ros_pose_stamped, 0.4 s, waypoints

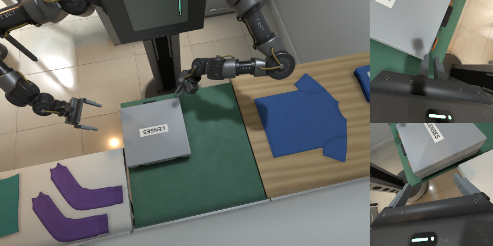R 342 -380 126, 18 70 -69, 97 -26 0, 105. L 287 23 77, 10 -57 -82, -98 -18 0, 13. Base. Camera 731 -36 1008, -29 6 -96, 22 97 -1
right_pose: {position: {x: 0.3424, y: -0.3797, z: 0.1264}, orientation: {x: -0.730, y: -0.561, z: -0.310, w: 0.239}}
right_gripper: {position: 0.1054}
left_pose: {position: {x: 0.2874, y: 0.0229, z: 0.0766}, orientation: {x: 0.731, y: -0.612, z: 0.231, w: 0.195}}
left_gripper: {position: 0.0132}
base: {forward: 0.0000, left: 0.0000, turn_left: 0.000}

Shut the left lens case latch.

right_pose: {position: {x: 0.3455, y: -0.3823, z: 0.1275}, orientation: {x: -0.730, y: -0.561, z: -0.309, w: 0.238}}
right_gripper: {position: 0.1096}
left_pose: {position: {x: 0.3434, y: 0.1007, z: 0.1182}, orientation: {x: 0.742, y: -0.599, z: 0.231, w: 0.193}}
left_gripper: {position: 0.0820}
